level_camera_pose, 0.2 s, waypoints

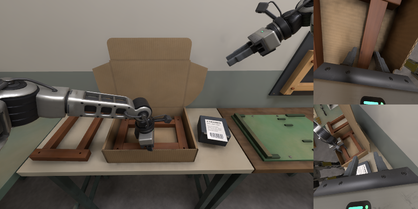R 273 145 464, -66 71 26, 36 0 93, 46. L -23 462 313, 14 99 0, 1 0 -100, 52. Base. Head 0 37. Camera 1350, 0 60 80, 100 0 0
R568536366434571526536500593046 L494616328514599500501500400052 B500500500 E500500

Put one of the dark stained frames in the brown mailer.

L494616328513599500501500400052
